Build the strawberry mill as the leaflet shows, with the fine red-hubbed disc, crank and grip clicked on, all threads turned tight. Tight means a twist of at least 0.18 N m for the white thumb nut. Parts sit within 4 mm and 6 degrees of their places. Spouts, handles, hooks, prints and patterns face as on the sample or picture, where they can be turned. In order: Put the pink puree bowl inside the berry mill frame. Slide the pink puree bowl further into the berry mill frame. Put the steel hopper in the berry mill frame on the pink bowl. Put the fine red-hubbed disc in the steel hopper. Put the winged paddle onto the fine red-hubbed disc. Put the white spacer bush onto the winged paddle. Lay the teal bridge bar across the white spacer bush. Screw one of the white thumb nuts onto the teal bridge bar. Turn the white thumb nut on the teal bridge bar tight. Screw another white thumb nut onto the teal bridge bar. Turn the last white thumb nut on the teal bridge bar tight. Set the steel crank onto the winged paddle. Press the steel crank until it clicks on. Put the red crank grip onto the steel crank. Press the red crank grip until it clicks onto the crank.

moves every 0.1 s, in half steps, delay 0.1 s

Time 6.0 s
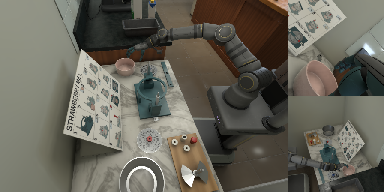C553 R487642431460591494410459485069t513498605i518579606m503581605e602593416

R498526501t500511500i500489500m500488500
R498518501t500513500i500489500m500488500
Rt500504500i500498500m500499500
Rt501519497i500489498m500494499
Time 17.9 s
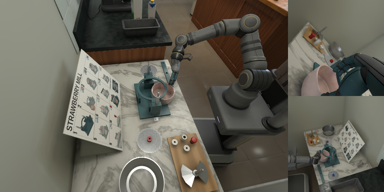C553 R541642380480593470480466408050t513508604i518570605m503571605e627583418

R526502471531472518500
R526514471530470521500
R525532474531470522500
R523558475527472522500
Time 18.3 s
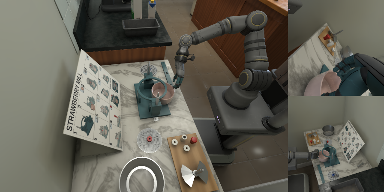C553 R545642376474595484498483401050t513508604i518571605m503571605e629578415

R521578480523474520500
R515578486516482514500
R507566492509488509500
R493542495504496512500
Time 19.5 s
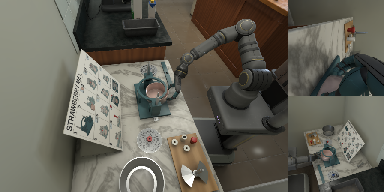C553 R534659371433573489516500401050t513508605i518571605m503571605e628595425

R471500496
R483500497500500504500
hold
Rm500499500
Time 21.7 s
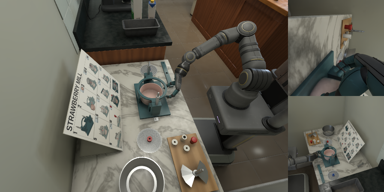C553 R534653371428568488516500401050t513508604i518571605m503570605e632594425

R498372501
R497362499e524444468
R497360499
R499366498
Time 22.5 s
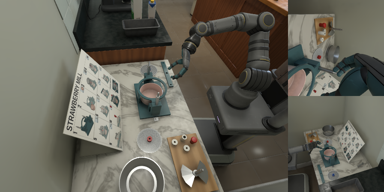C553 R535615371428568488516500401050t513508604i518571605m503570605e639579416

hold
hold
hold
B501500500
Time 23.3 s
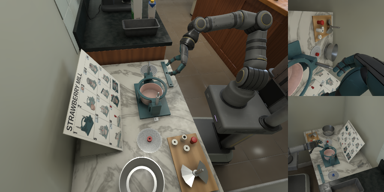C553 R529611373428568488516500401050t513508604i518571605m503570605e635579418

B549476500
B546478499
B538482499
B526487500
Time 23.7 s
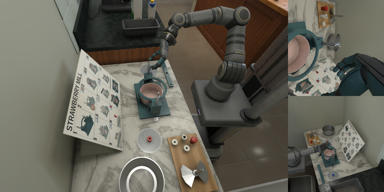C553 R509612384428568488516500401050t513508604i518571605m503570605e615579427

hold
hold
hold
hold
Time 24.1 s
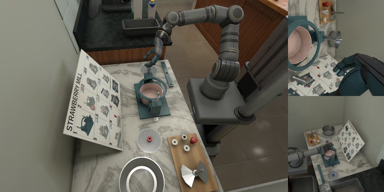C553 R505612386428568488516500401050t513508604i518571605m503570605e609579431

hold
hold
hold
R497496486498500496500
R496494469496500491500t500503500i500496500m500497500
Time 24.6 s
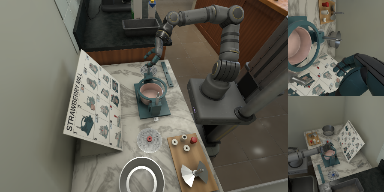C553 R505612386428568488516500401050t513508604i518571605m503570605e609579431

R491486437492500484500t500505500i500494500m500495500
R489482411488500477500t500505500m500495500
R487478388486498471500t500505500i500495500m500495500
R486476377482496469500t500504500i500496500m500495500
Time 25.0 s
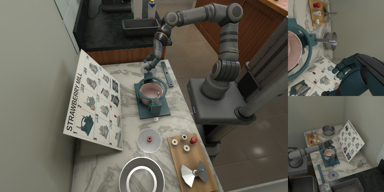C553 R504610375435574485516494401041t513512605i518565605m503566605e605576428

R485476371481496467500t500504500
R484476369481496467500m500499500e420472452
R486476368482494469500t501515497i499490499m500495499
R486480368482492469500t500502500i500499500m500499500
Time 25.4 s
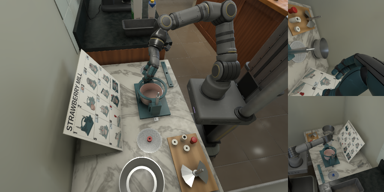C553 R502606350453584474516479403029t513519604i518560605m503561605e588570420

R486490368482492469500t500511498i500493499m500496499
R485506371481492467500t499494501i500504501m500502501
R484524374482490469500
R486542377483490470500
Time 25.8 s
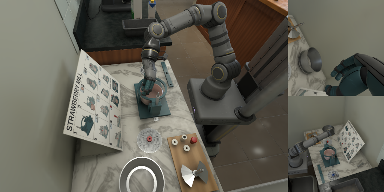C553 R500606328471588463515467407026t513521604i517559605m503560605e573571411

R486558382484490472500m500501500
R488568385483490475500t500499500
R487578393483490475500
R489586396484490477500
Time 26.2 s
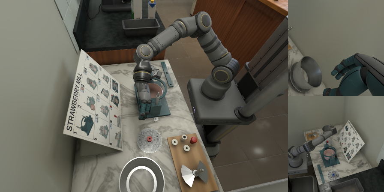C553 R499616308488588454515456412030t512518604i517560606m503561605e557579403

R488592403487490478500
R489596407488490479500
R491598415488490481500
R493594423488490484500
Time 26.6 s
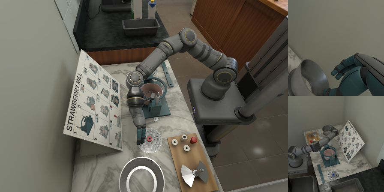C553 R497630294500585448514448416030t512518604i517560606m503561605e547590396

R495576440491492487500
R496556460494496492500
R498530479496498496500
hold
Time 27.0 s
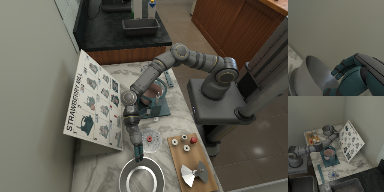C553 R497642284509582444513443419030t512518604i517560606m503561605e540603386

R499502498
R500498500500500500500
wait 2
R498506505
R499514507
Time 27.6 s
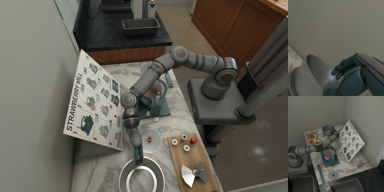C553 R497643283509582443513443419030t512518604i517560606m503561605e540605385

R499530507
R500544504
R501552497
R501552493t500502500i500496500m500497500
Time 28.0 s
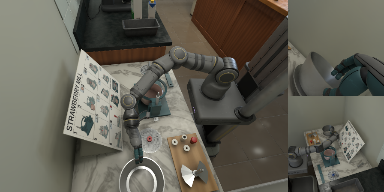C553 R496647284509582443513443419030t512518604i517560606m503561605e539607385

R502542490t500505500i500494500m500495500
R501530493i500494500m500495500
R502518495t500504500i500495500m500494500
Rt500504500
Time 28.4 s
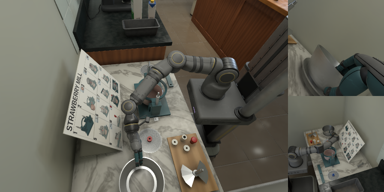C553 R497655282510582443513443419022t513521604i517555606m503557606e539611384

Rt500502500m500499500
Rt501508498i500493498m500497499
R499498503t500501500i500497500m500497500
Rt500503501i500496500m500495500
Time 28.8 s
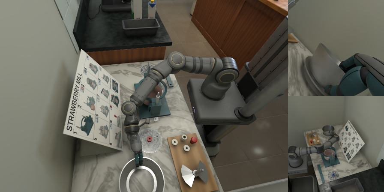C553 R497656282509582443513443419014t513525604i517551605m503553605e539612383

Rm500496500
Rt500504500
Rt501510496i500493497m500496498
Rt502521490i499485493m500493496
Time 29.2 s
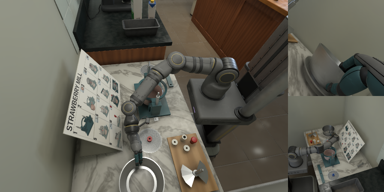C553 R497656282509582443513443419006t513529605i517548605m503549605e539612383

Rt504529483i499479488m501489494
Rt506534476i499475484m501487493
Rt506532477
Rt505532478i499474484m500487493
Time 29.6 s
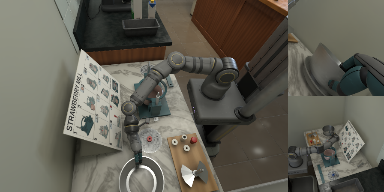C553 R496656282509582444513443419000t513536602i517545604m504546604e539612383

hold
hold
hold
hold
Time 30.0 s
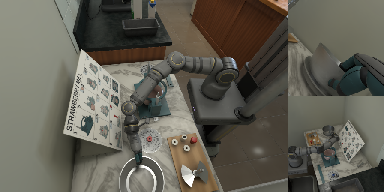C553 R497656282509582443513443419000t514536602i517544604m506546604e539612383

hold
R501496502
R502496504
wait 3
R500488500
R501476502
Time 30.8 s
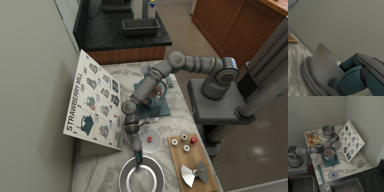C553 R497656282509582443513443419000t514536602i517544604m506546604e539612384

R503448505
R502420513500502500500t506532478i498474483m498486492
R506396530500504500500
R512380547497506499500
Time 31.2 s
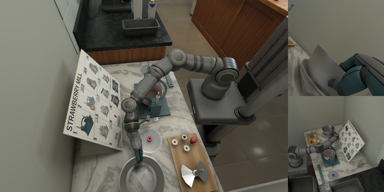C553 R497647283509582444513443419000t514536602i518544604m505546604e540605386

R518378567497510499500m500487493
R520380580496510500500
R522388589496512500500
R523394596496512500500m499487492
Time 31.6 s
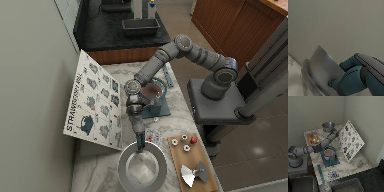C553 R499630292506582443509443419000t514536602i518544604m506545604e545595395

R526400601497514499500
R527406607497514499500
R528414614496516500500m502489493
R528422620495516498500m503491495
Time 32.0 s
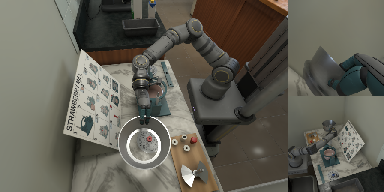C553 R503613309501581442503442419000t514536602i518545604m501544604e557583408

R531432625495518498500
R531444630495518498500m502490494
R531460634496518500500
R531476639494518501500
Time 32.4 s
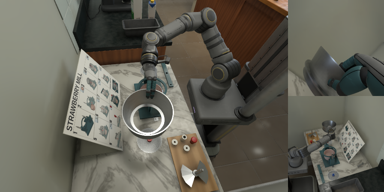C553 R507601329495580440494440420000t515536602i518545604m503545604e574578420

R533486642494520501500t504532478m500488492
R533494642494520501500
R533504642496520500500e602518534
R532514640496518500500i498473482m501489493e596522526
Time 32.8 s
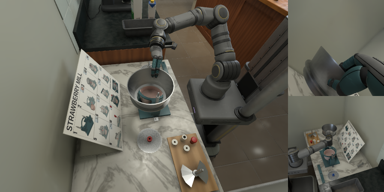C553 R513599355487578439484438423000t515536602i518545604m504544604e596579431

R532532636496518502500
R530548628496518502500m502490494
R526570610496516502500
R520586590496512502500
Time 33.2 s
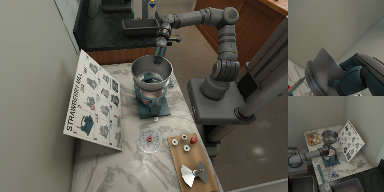C553 R518603374481578440477437426000t515536602i517545604m502544603e607583433

R513598558
R506600530t503532479m499489493
R503584510
R499560503
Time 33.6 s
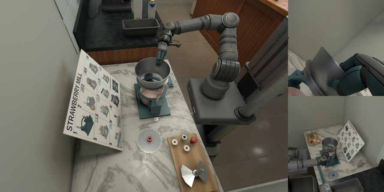C553 R520621386477576440474436428000t515536602i517545604m504544604e612592438

R500532500
hold
hold
hold
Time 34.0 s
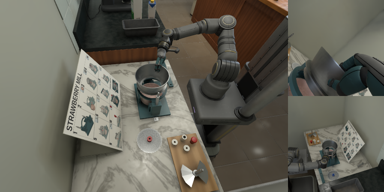C553 R520626386477577440474436428000t515536602i517545604m503544604e612593439

R498498501
hold
R500500500496500502500
R503502496496500504500
R506506495496502506500
R506512495497502508500
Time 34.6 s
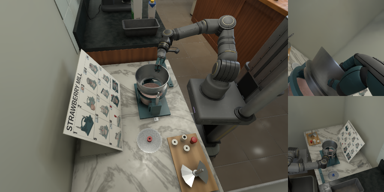C553 R520627386477576439474435429000t515536602i517545604m503544604e612594439

R505516497
R504520498t502531479
R500520500
R500518500
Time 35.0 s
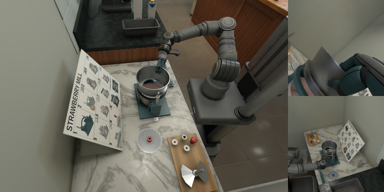C553 R521629385474575439475434429000t515536602i517545604m503544604e613596440

R500512500
R500506500
hold
hold
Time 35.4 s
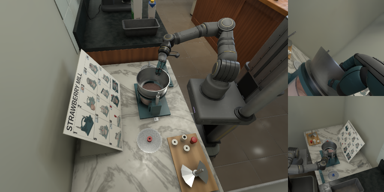C553 R521632385474575439476434429000t514536602i517545604m503544604e613597440

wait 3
R497498499
hold
R497500499
hold
hold
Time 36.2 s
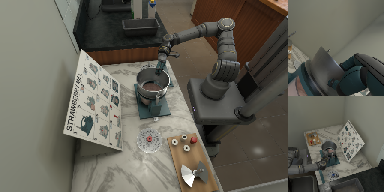C553 R521632385474575439476434429000t514536602i517544604m503544604e613597440

R498500501t502531480i498472481
R498504501
R497508499
R497512499
R499512498
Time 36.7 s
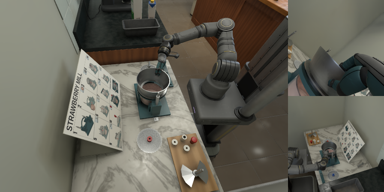C553 R521633385474575439476434429000t514536602i517544604m503544604e613598440

R499510498
hold
hold
hold
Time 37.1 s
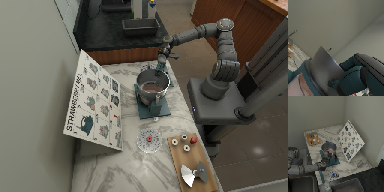C553 R521635385474575439475434429000t514536602i517544604m503544604e612599441

R497502499t502527484i498475484m501491494
Rt499514494i499491496m501497497
Rt497490504i501517504m500513503
Rt498469504i502537502m501533503
Rt498460502i503542499m501536502
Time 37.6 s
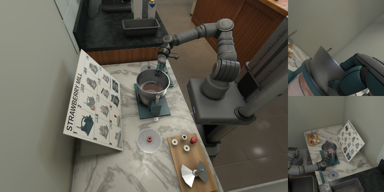C553 R521635385474575439475434429000t513535603i517547605m504547604e612599441

Rt501465498m501527500
Rt501479497m501516498
Rt501489498m501509499
Rm501506499
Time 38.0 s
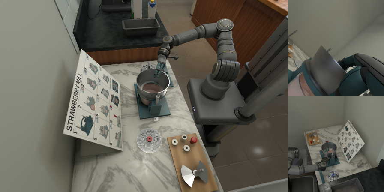C553 R521635385474574439476433430080t512492604i520589604m505586606e612599441

Rm500503499
R500496500
R500486500e499480498
R500470500e497464499
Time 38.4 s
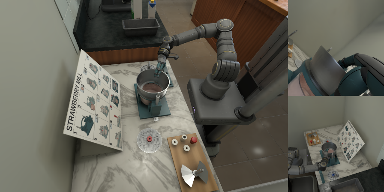C553 R521635385474574439476433430080t513490603i520589604m505590605e612598441

R498454501e497448499
R498440501e499442498
R498434501e501440497
R500438500e501442497
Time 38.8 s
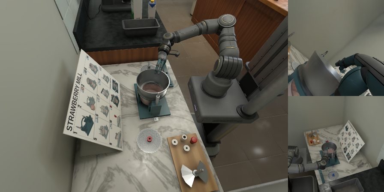C553 R521628385474574439476433430080t513490603i520589604m505590605e612592441

R499444498e500446500
R499446498e500446500
R497446499e498448501
R498446501e500448500
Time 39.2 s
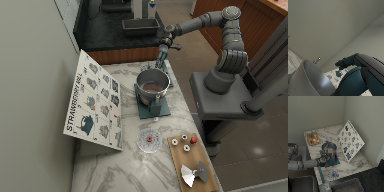C553 R521617385474574439476433430080t513490603i520589604m505590605e612580440

R498450501e500450500
R500452500e500452500
R500456500e498452501
R500464500e497456504
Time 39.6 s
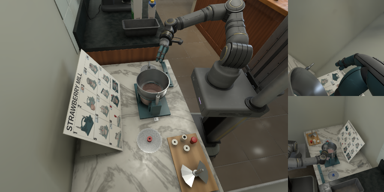C553 R521608385474574439476433430080t513490603i520589604m505590605e612572440

R498478501
hold
hold
R499498498
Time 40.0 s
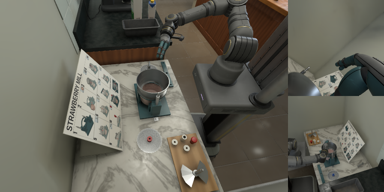C553 R521605385474574439476433430080t513490603i520589604m505590605e612568441

hold
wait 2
B497502500
B488509500
B475519500
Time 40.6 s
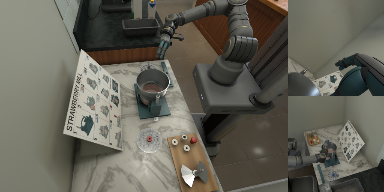C553 R521605385474574439476433430080t513490603i520589604m505590605e612568441

B465527500
B460530500
B463528500
B471522500
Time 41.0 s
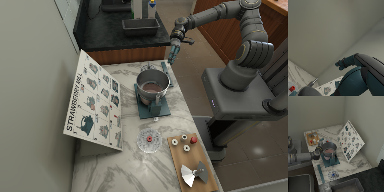C553 R535605374474574439476433430080t513490603i520589604m505590605e625568430

B484512500
hold
hold
hold
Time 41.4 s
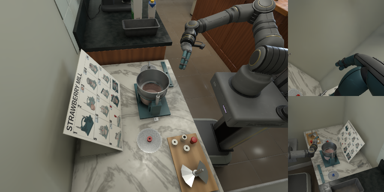C553 R542605368474574439476433430080t513490603i520589604m505590605e633568424

hold
hold
hold
R497500499t500502501m500499500
